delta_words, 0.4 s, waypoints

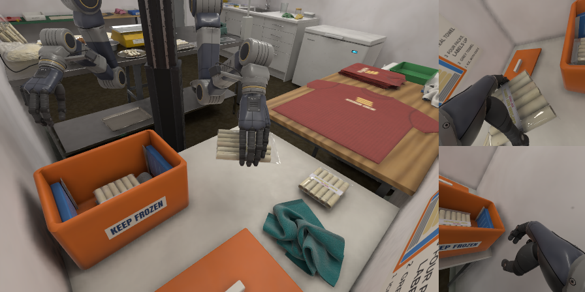R -449 344 530, 0 96 -30, 1 -30 -96, 46, tips 15 17 124, 24 77 125, 6 77 125, -10 40 66, -22 39 59. L 82 366 465, 0 100 1, 3 -1 100, 96, tips 15 22 118, 22 -115 119, 4 -115 120, -12 -116 116, -28 -105 102. Base. Camera 597, 3 62 78, 100 -5 0

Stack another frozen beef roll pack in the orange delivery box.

R right 0t500500500i500500500m500501500r500500500l500500499 L left 100 up 1 near 16 cw 14t498485504i500513504m500505501r500503501l500502501 B500500500
